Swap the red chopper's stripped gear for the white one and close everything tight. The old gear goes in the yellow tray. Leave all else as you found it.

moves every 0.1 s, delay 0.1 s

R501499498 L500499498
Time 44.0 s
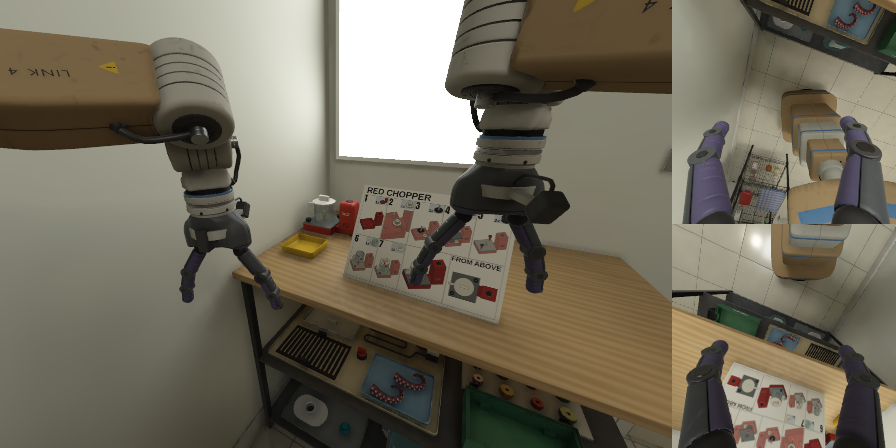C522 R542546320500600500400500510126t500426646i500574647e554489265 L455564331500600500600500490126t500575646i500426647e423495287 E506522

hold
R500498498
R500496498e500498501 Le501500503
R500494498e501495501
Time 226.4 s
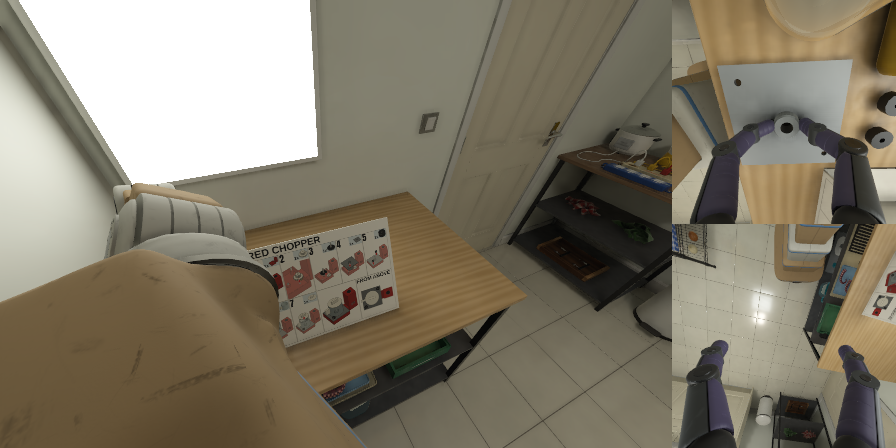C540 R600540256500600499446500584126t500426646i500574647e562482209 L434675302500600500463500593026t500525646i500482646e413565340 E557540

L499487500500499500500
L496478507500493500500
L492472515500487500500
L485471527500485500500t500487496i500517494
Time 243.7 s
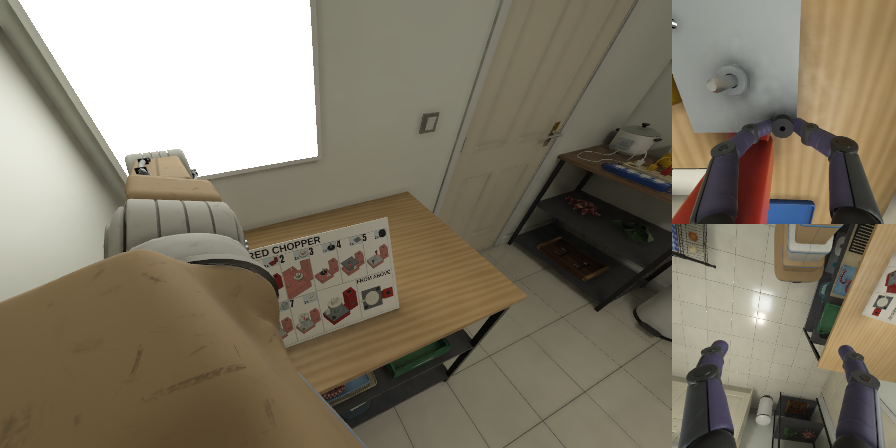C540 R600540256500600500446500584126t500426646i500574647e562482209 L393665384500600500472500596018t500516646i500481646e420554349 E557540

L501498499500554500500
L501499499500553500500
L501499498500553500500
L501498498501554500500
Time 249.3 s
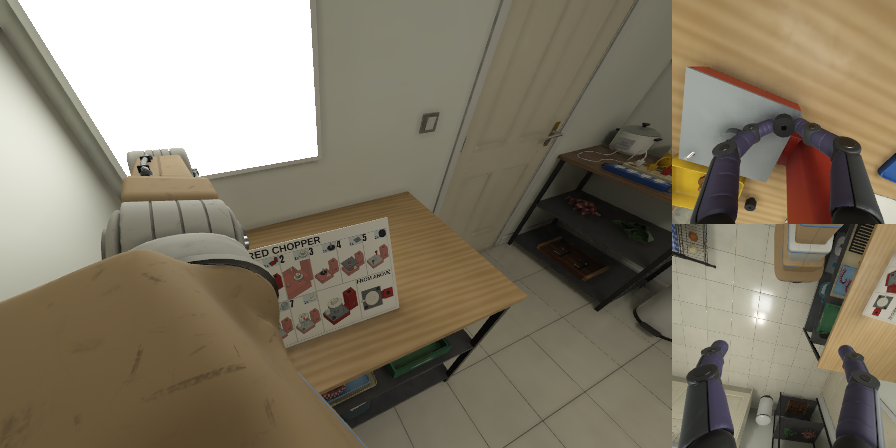C540 R600540255500600499446500584126t500426646i500574647e563482208 L393665383500600500577500564019t500518646i500482646e420554349 E557540

L500498498500522500500
hold
hold
Lt500490497i500514495
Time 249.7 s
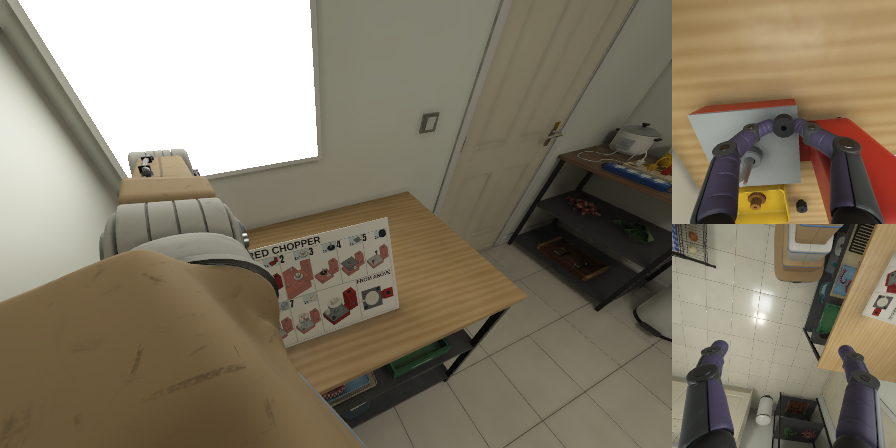C540 R600540255500600499446500584126t500426646i500574647e562482209 L393665383500600500596500529019t500518646i500482646e420554349 E557540

L500498498501498500500t500497499i500505499
L500497498501486500500t500501500i500499500
L500497498500472500500t500503500i500497500
L500498498500457500500t500504500i500496500
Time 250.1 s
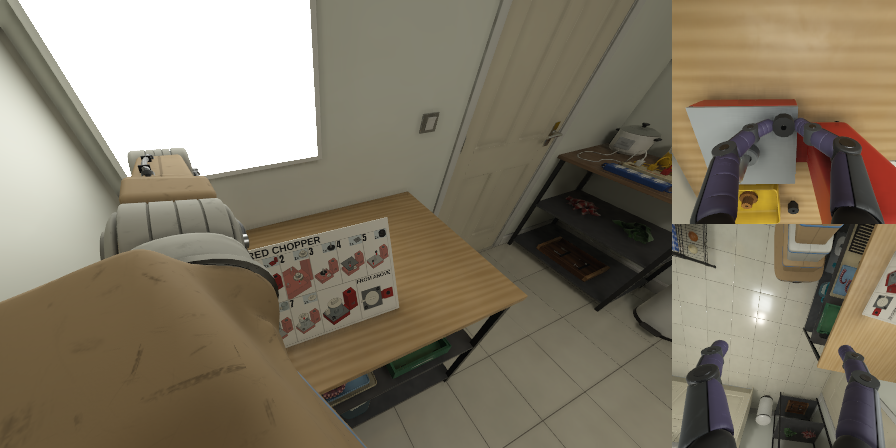C540 R600540255500600500446500584126t500426646i500574647e562482209 L393665383500600500591500542022t500520646i500481647e420554349 E557540

L500498498500446500500
L500498498500441500500t500502500i500497500
L500498499500439500500t500502500
L499498498500439500500
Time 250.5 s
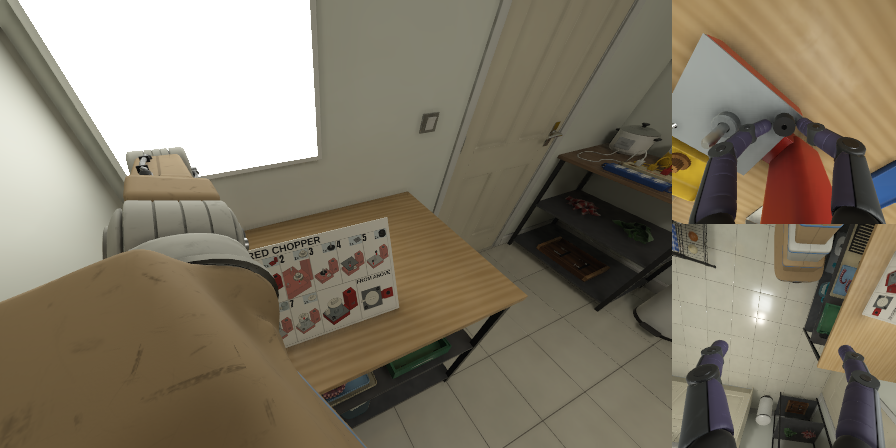C540 R600540256500600499446500584126t500426646i500574647e562482209 L393665383500600500534500594030t500523646i500477647e420553349 E557540

L499498498500440500500
L500498498500440500500
L500497498500443500500
L500497498500464500500
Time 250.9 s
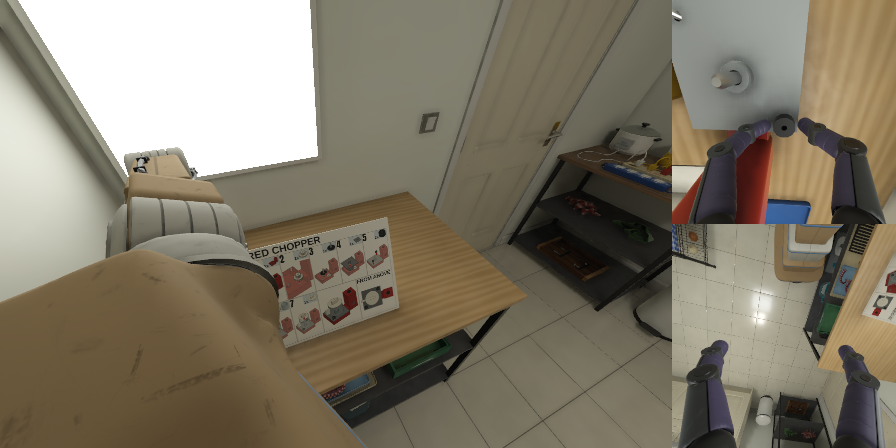C540 R600540256500600499446500584126t500426646i500574647e562482209 L393665383500600500449500586031t500524646i500476647e420554349 E557540

L500498498500487500500
L500498498
hold
Lt500495500i500505500
hold
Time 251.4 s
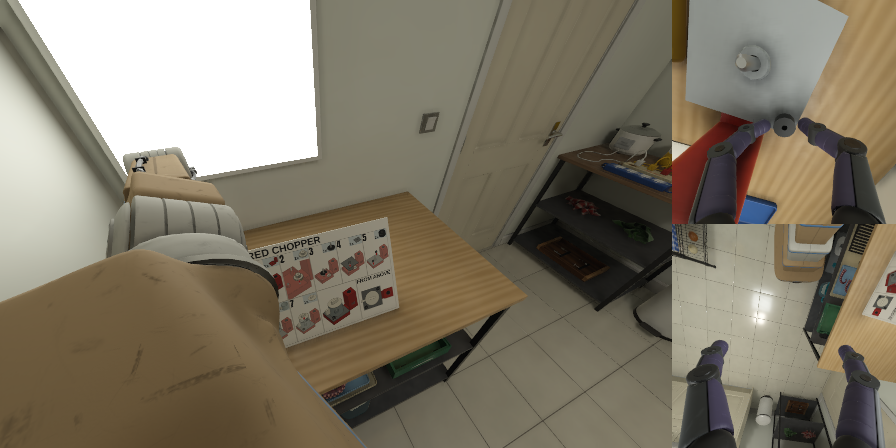C540 R600540256500600499446500584126t500426646i500574647e562482209 L393665383500600500432500573031t500524646i500476647e419554349 E557540

Lt500495500i500505500
Lt500495500i500505500
Lt500500499i500505500
Lt500495498i500507497
Lt500490496i500514494
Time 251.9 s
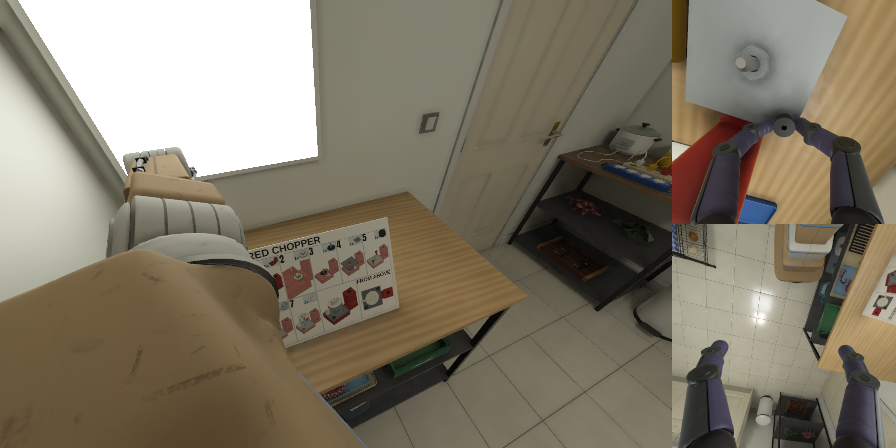C540 R600540256500600499446500584126t500426646i500574647e562482209 L393665383500600500432500573022t500520646i500482647e420554349 E557540

Lt500485495i500519492
L500498498501503500500t500486495
L500497498501522500500
L500497498500543500500
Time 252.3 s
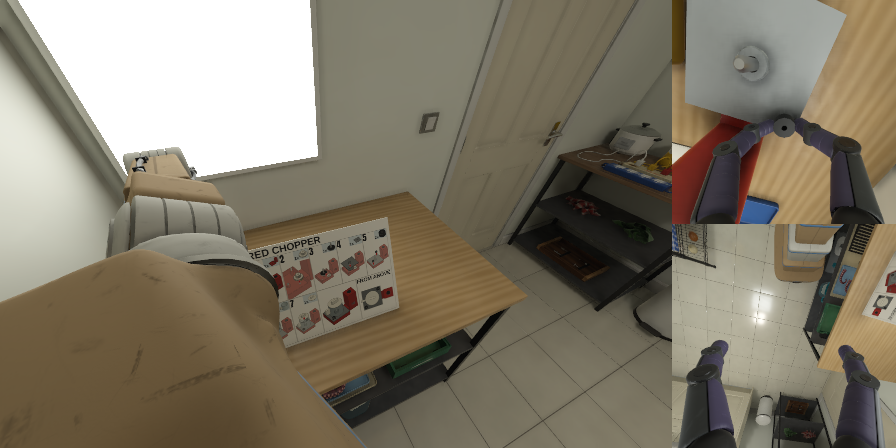C540 R600540255500600499446500584126t500426646i500574647e562482209 L393665383500600500436500576019t500518646i500483646e420554349 E557540

L500498498500554500500
L500498498500554500500
L500497498501555500500
L500497498501555500500
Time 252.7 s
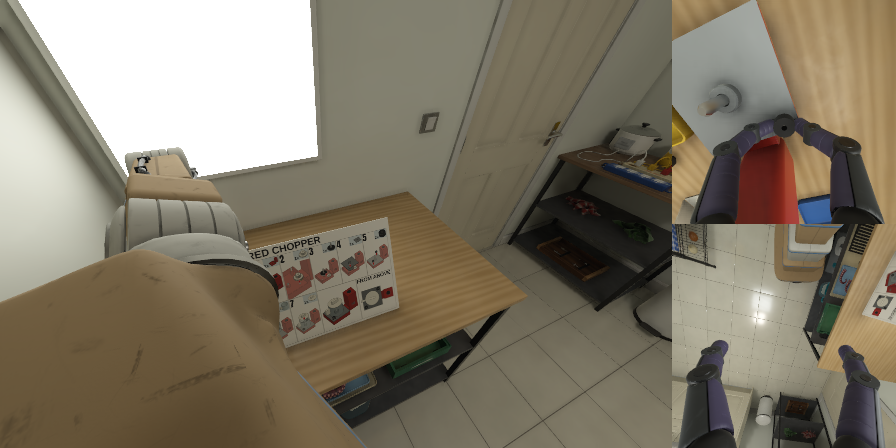C540 R600540255500600499446500584126t500426646i500574647e563482209 L393665383500600500507500600019t500518646i500483646e420554349 E557540

L500498498500555500500
L500497499500556500500
L500497498500555500500
L500497498500552500500
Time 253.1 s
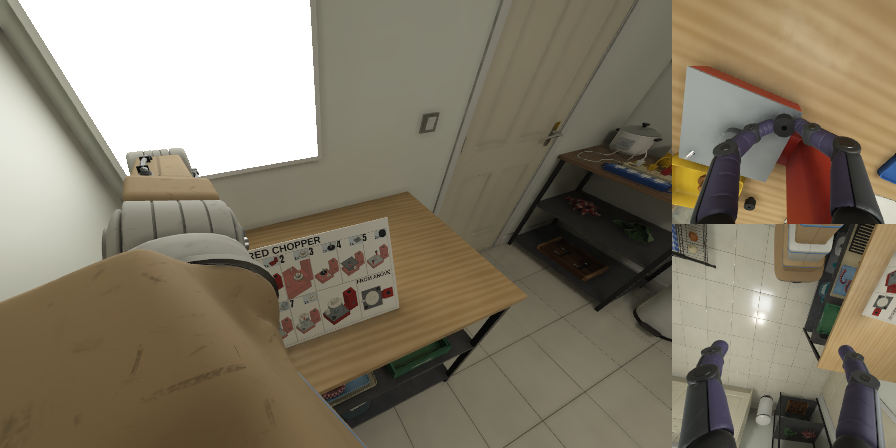C540 R600540255500600499446500584126t500426646i500574647e563482209 L393665383500600500577500564019t500518646i500483646e420554349 E557540

L500497498500534500500
hold
hold
hold
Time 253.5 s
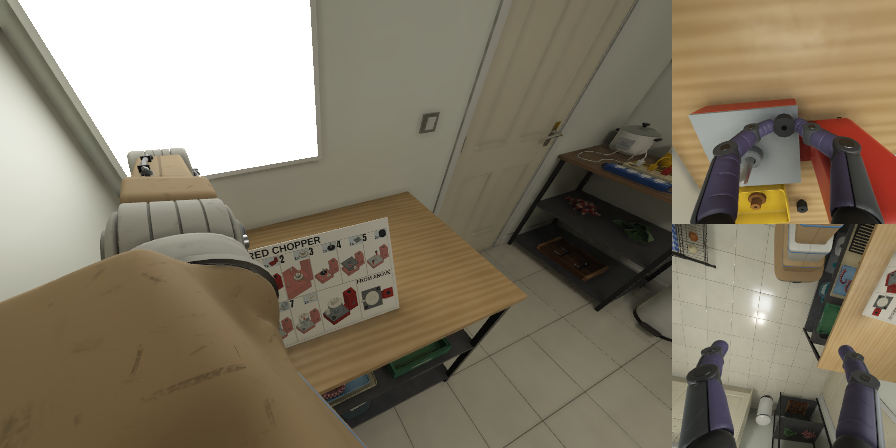C540 R600540255500600499446500584126t500426646i500574647e563482208 L393665383500600500596500529019t500518646i500483646e420554349 E557540

Lt500493498i500510497
L500498498501497500500t500499500i500501500
L500498498500486500500t500502500i500498500
L500498498500473500500t500504500i500496500
L500498498500457500500t500504499i500496499
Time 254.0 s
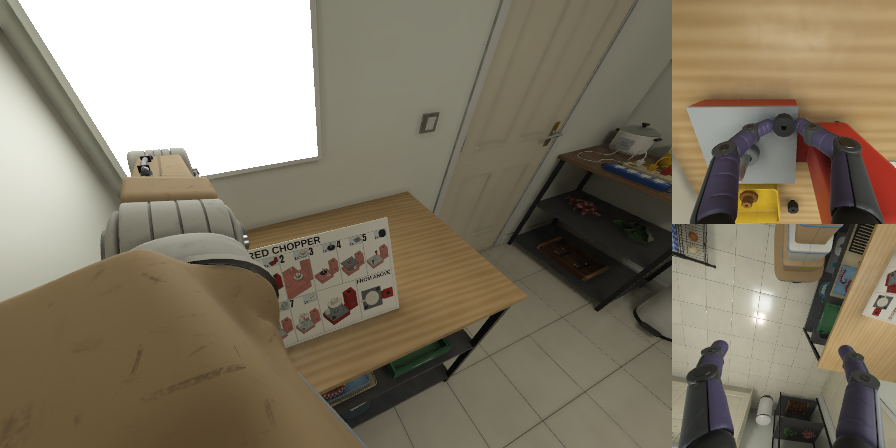C540 R600540255500600500446500584126t500426646i500574647e562482209 L393665383500600500590500543023t500520646i500480647e420554349 E557540

L500498499500446500500t500503500
L500498499500441500500
L499498498500440500500
L500498497500440500500i500499500
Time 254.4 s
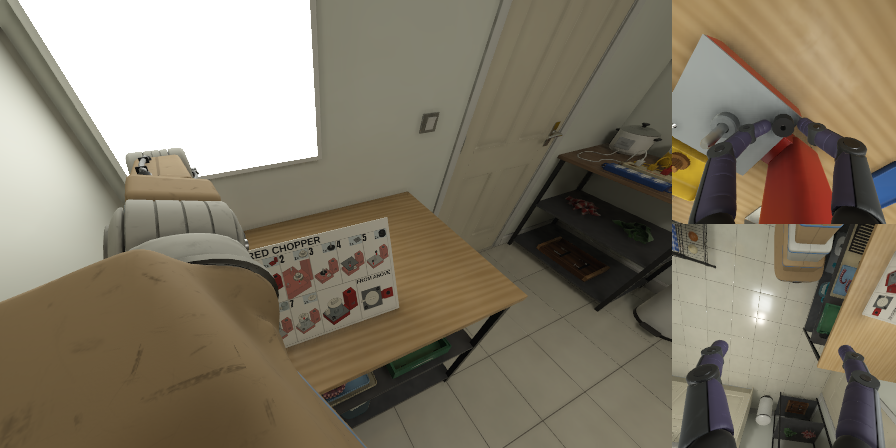C540 R600540256500600499446500584126t500426646i500574647e562482209 L393665384500600500534500594030t500524646i500477646e420554349 E557540

L500498497500439500500
L499498498500440500500
L499498498500444500500
L500497498500463500500
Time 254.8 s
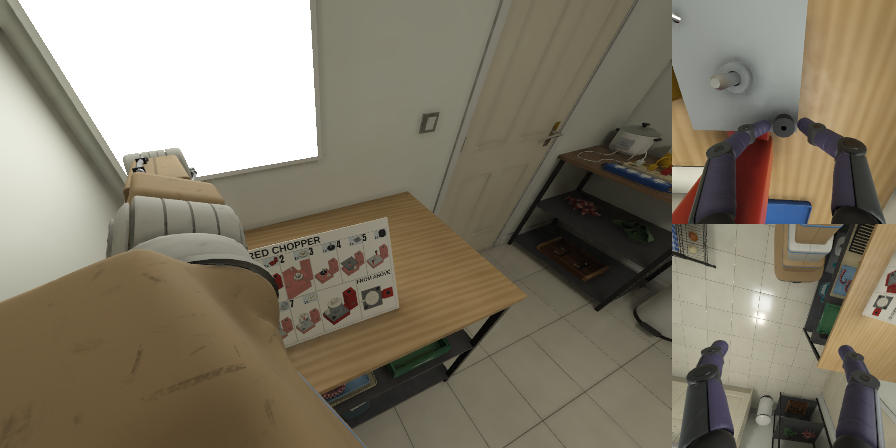C540 R600540256500600499446500584126t500426646i500574647e562482209 L393665384500600500449500586031t500524646i500476646e419554348 E557540

L500497498500487500500
hold
hold
R498499498 Lt500495500i500504501
hold
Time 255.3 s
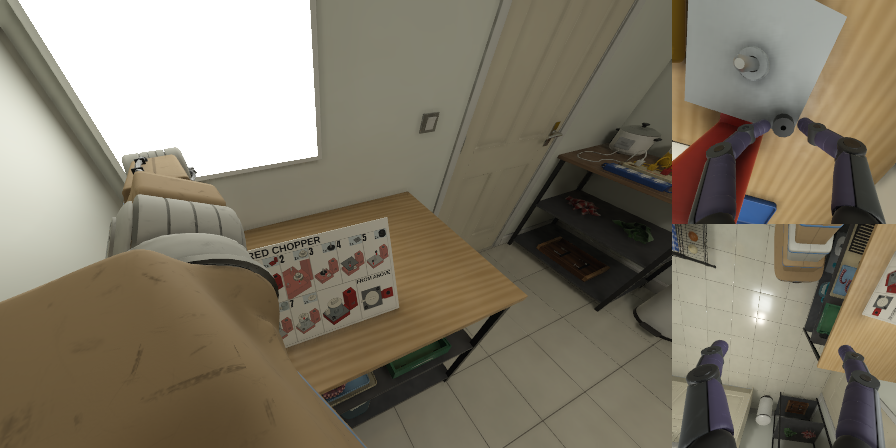C540 R600540256500600499446500584126t500426646i500574647e562482209 L393665384500600500432500573031t500524646i500476646e419554348 E557540

Lt500495500i500504500
Lt500495500i500506500
Lt500499500i500506500
Lt500497499i500506498
Lt500492497i500512495
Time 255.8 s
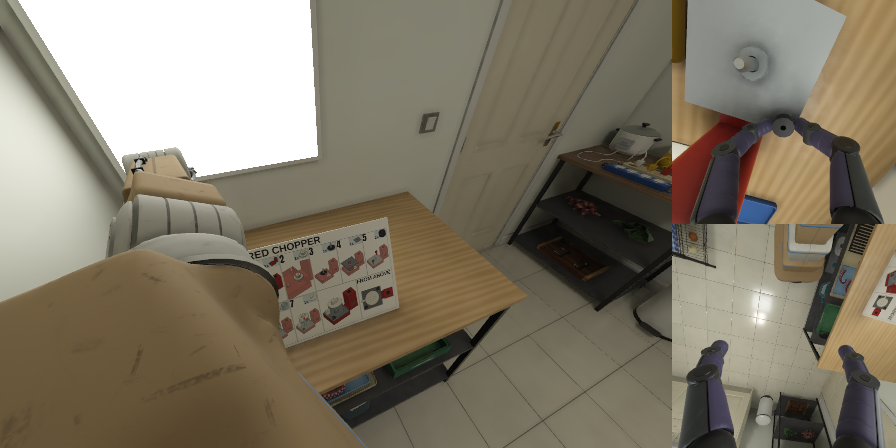C540 R600540256500600499446500584126t500426646i500574647e562482209 L393665384500600500432500573022t500519647i500481648e419554348 E557540

L500498498t500486494i500519491
L500498498501503500500
L500498498501522500500t500486494i500519492
R500500497 L500497498500543500500t500486495
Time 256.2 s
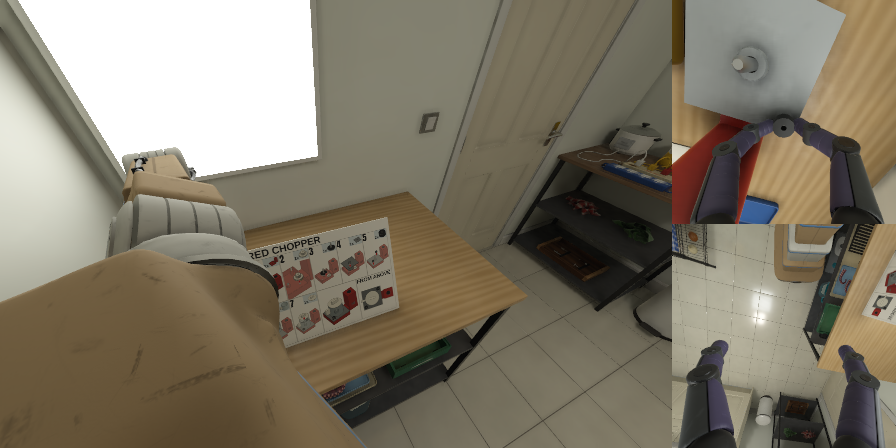C540 R600540256500600499446500584126t500426646i500574647e562482209 L393665383500600500436500577019t500518646i500482646e419554348 E557540

L500497498500553500500
L500497498500555500500
L500497498501555500500
L500498498501556500500
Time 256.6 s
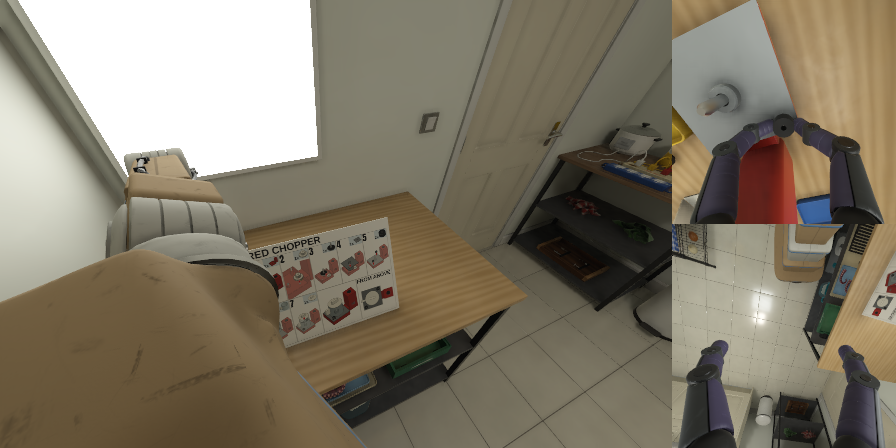C540 R600540255500600499446500584126t500426646i500574647e563482208 L393665383500600500507500600019t500518646i500482646e420554349 E557540

L500498498500555500500
L500497498500555500500
L500498498500555500500
L500498498501551500500
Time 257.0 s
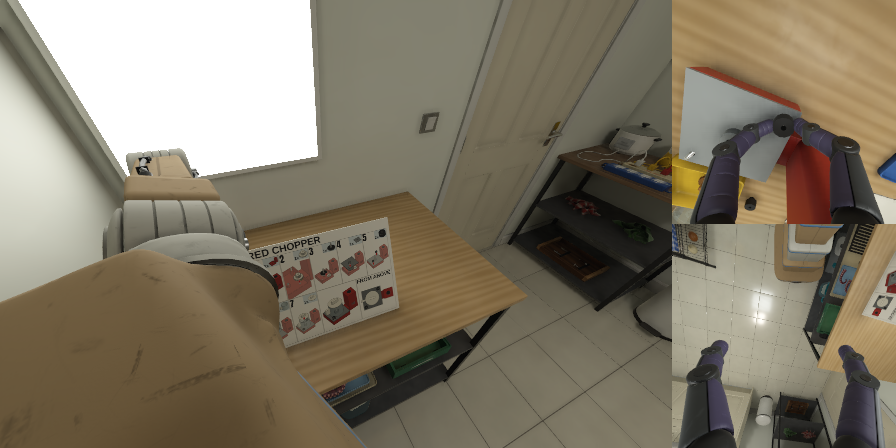C540 R600540255500600499446500584126t500426646i500574647e563482208 L393665383500600500577500564019t500518646i500482646e420554349 E557540

L500497498501533500500
L500498498500513500500
hold
hold
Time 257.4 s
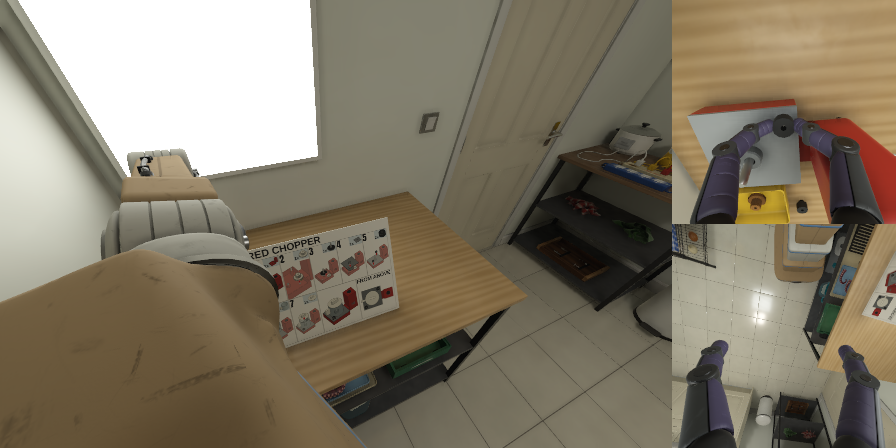C540 R600540255500600499446500584126t500426646i500574647e563482208 L393665383500600500596500529019t500517646i500482646e420554349 E557540

Lt500490496i500515495
L500497498500497500500t500496499i500505499
L500497498500486500500t500501500i500499500
L500498498500472500500t500503500i500497500
L499498498500457500500t500505500i500496500
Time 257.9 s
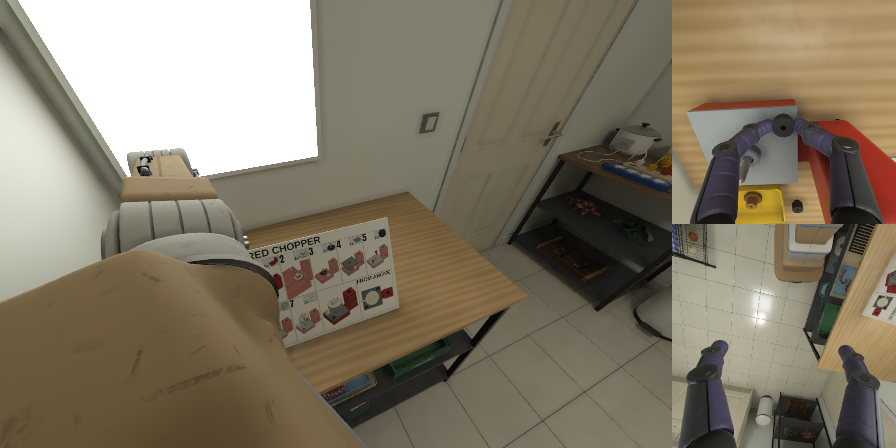C540 R600540255500600499446500584126t500426646i500574647e563482208 L393665383500600500593500537021t500518646i500481647e420554349 E557540

L499498498500446500500t500506500i500495500
L500498498500441500500t500504500i500497500
L500498498500439500500
L500498498500438500500
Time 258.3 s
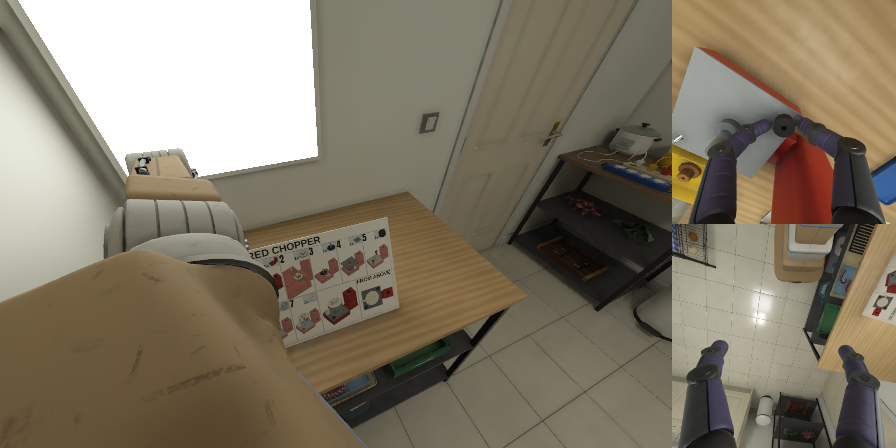C540 R600540255500600499446500584126t500426646i500574647e563482209 L393665384500600500545500589032t500524646i500476647e420554349 E557540

L500498498500440500500
L500497498500439500500
L500497498500443500500
L499497498500464500500
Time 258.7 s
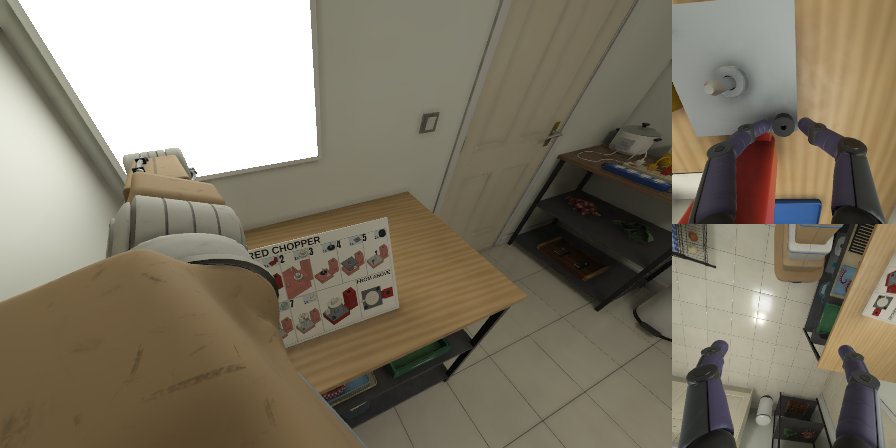C540 R600540255500600499446500584126t500426646i500574647e563482209 L393665384500600500458500591032t500525646i500476647e419554348 E557540

L499498498500487500500
L500498498
hold
Lt500495500i500506500
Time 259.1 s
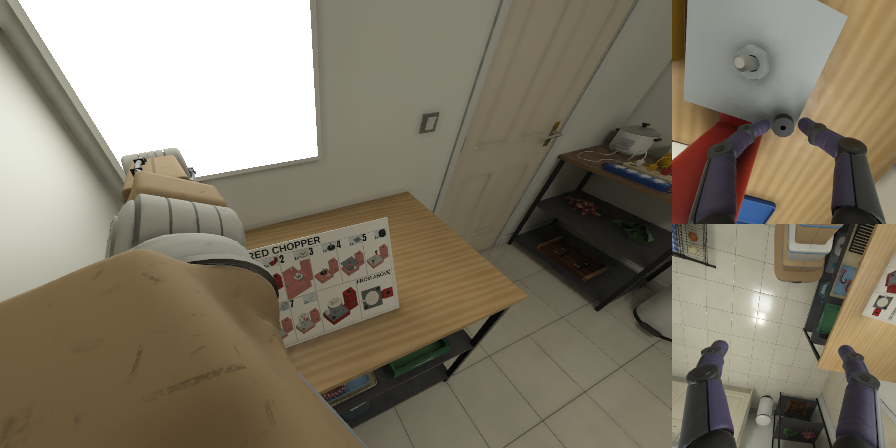C540 R600540255500600499446500584126t500426646i500574647e563482209 L393665384500600500431500573032t500525646i500476647e419554348 E557540

hold
Lt500495500i500506500
Lt500495500i500506500
Lt500499500i500502499
Lt500495498i500509497
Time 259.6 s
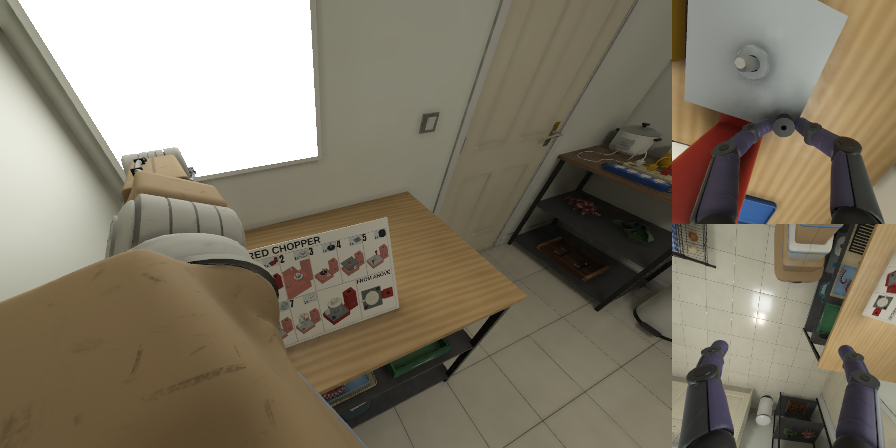C540 R600540255500600499446500584126t500426646i500574647e563482209 L393665384500600500432500573022t500519647i500481648e419554348 E557540

Lt500490496i500516493
Lt500486494i500521491
L500497498500504500500t500487495
L500497498500522500500
L500497498500543500500
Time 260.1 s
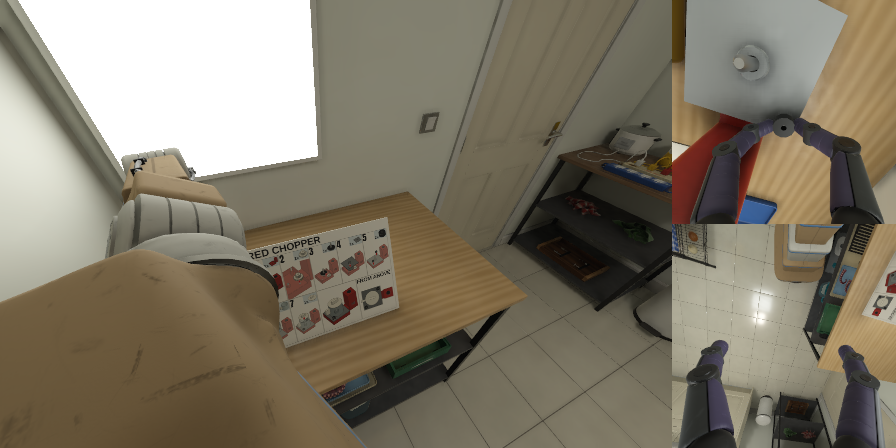C540 R600540256500600499446500584126t500426646i500574647e563482209 L393665383500600500433500574019t500518646i500482646e419554348 E557540

L500497498501553500500
L500497498501555500500
L500497498500555500500
L499497498500556500500
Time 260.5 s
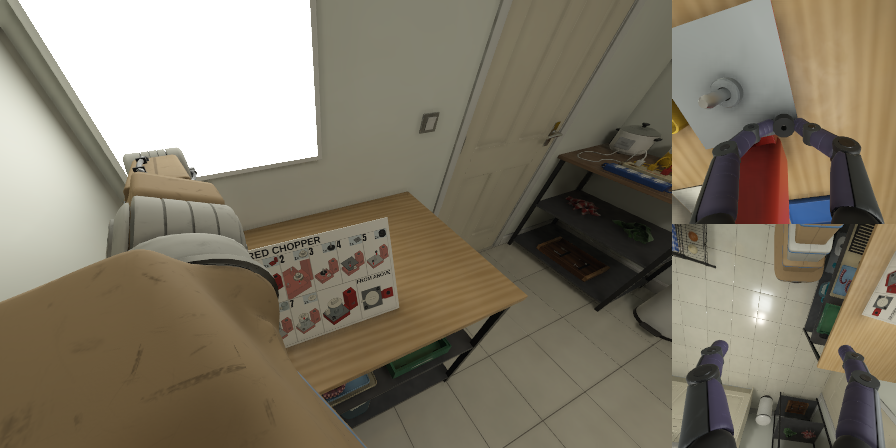C540 R600540255500600499446500584126t500426646i500574647e563482208 L393665383500600500496500600019t500518646i500482646e420554348 E557540

L499497498501556500500
L499497498501556500500
L500497498500556500500
L499497498500552500500
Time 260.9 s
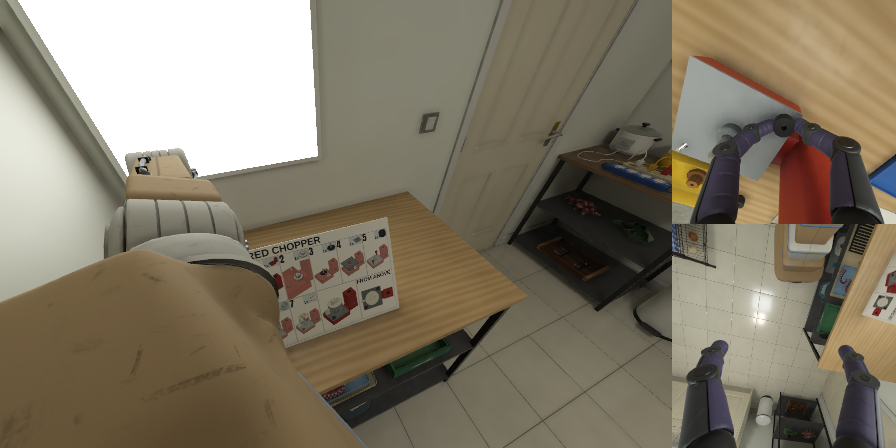C540 R600540255500600499446500584126t500426646i500574647e563482208 L393665383500600500570500572019t500518646i500482646e420554349 E557540

L499497498501533500500
hold
L500497498500502500500
hold
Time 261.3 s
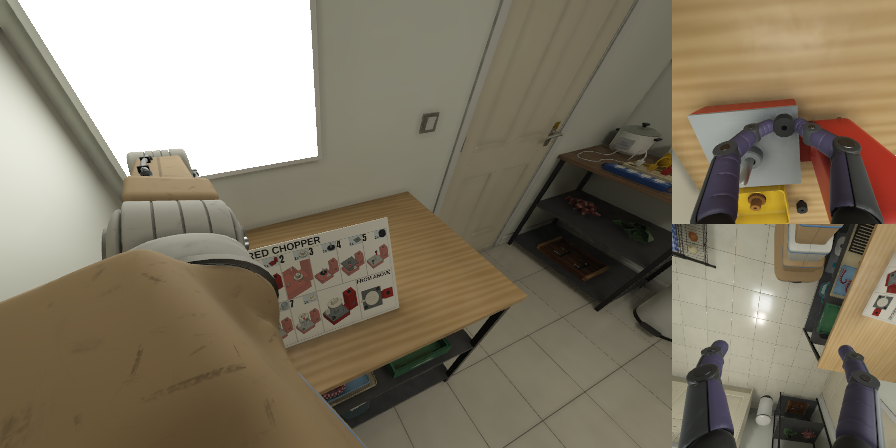C540 R600540255500600499446500584126t500426646i500574647e563482208 L393665383500600500596500529019t500518646i500483646e420554349 E557540

hold
Lt500490497i500515495
L500497498500497500500t500497499i500505499
L500497498500486500500t500501500i500499500
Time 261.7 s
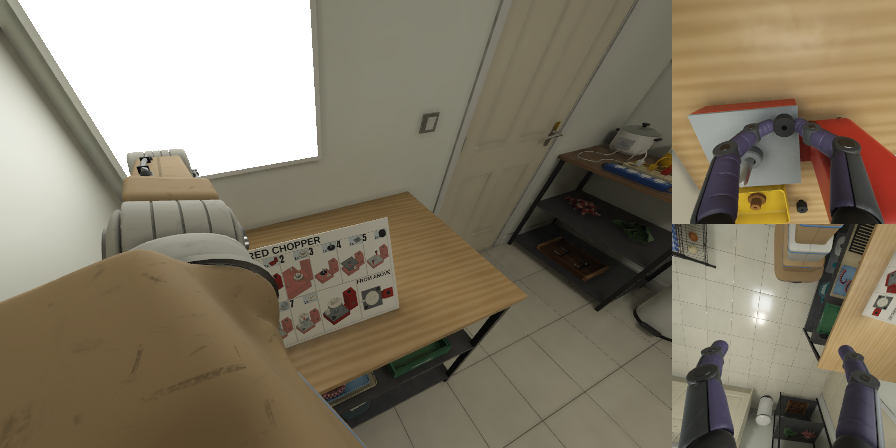C540 R600540255500600499446500584126t500426646i500574647e563482208 L393665383500600500595500530020t500519646i500482647e420554349 E557540

L500497498500472500500t500503500i500497500
R499499498 L500498498500457500500t500504499i500496499
L500498498500446500500
L499498498500440500500t500502500
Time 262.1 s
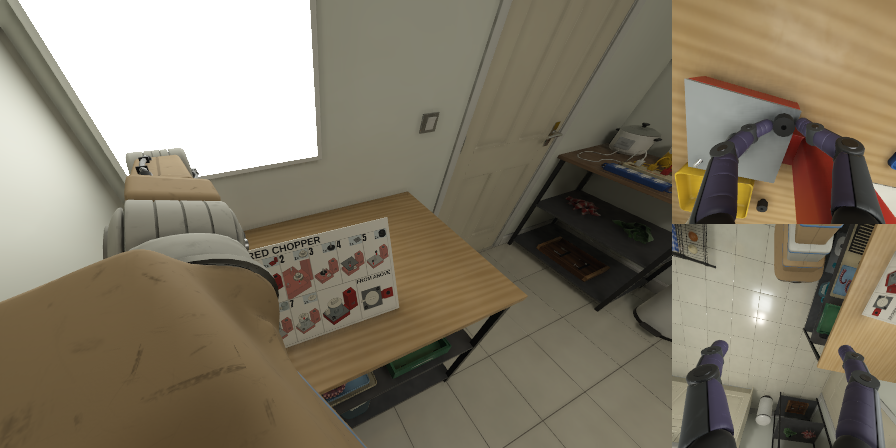C540 R600540256500600500446500584126t500426646i500574647e562482209 L393665383500600500571500570027t500523646i500479646e420554349 E557540

L499498498500439500500i500498500
L500498498500439500500
L500498498500440500500
L500497498500439500500
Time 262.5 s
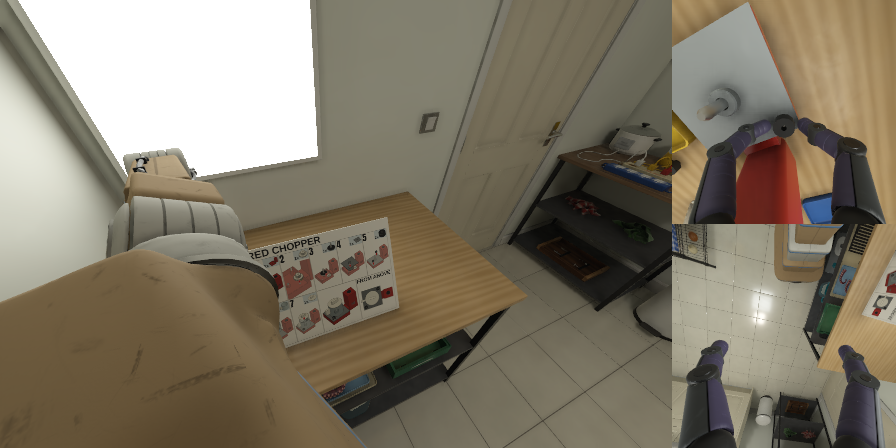C540 R600540256500600499446500584126t500426646i500574647e562482209 L393665384500600500491500600030t500524646i500477646e419554348 E557540

L500497498500443500500
L500497498500463500500t500501500
L500498498500487500500
L500498497500498500500
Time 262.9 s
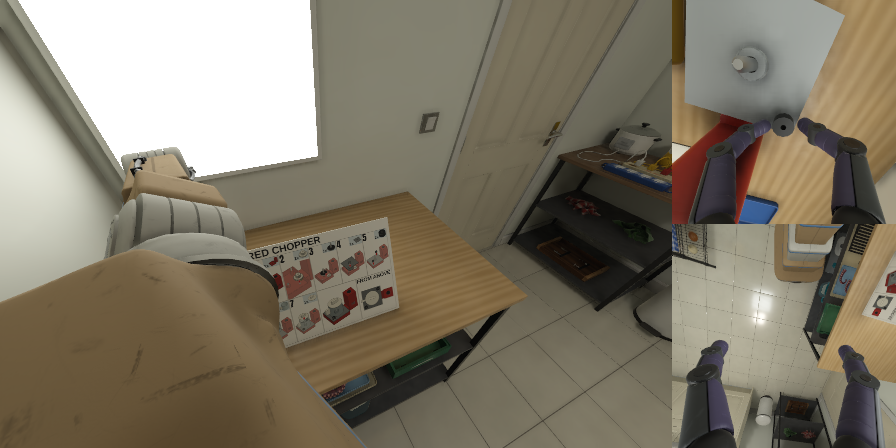C540 R600540256500600499446500584126t500426646i500574647e562482209 L393665384500600500432500573031t500524646i500477646e419554348 E557540

hold
hold
Lt500495500i500504500
hold
Lt500495500i500504500
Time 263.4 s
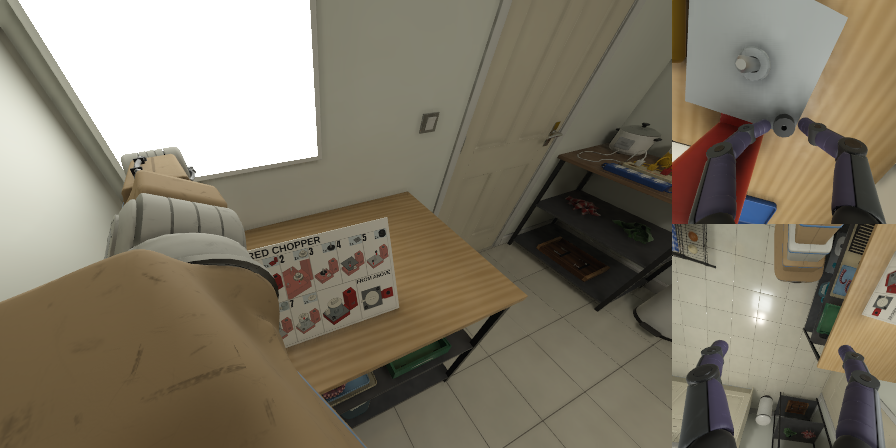C540 R600540256500600499446500584126t500426646i500574647e562482209 L393665383500600500432500573030t500524646i500477646e419554348 E557540

Lt500495500i500504500
Lt500499500i500504500
Lt500497499i500504499
Lt500492497i500511496
Lt500487495i500517493
L500498498500504500500t500487495i500518493
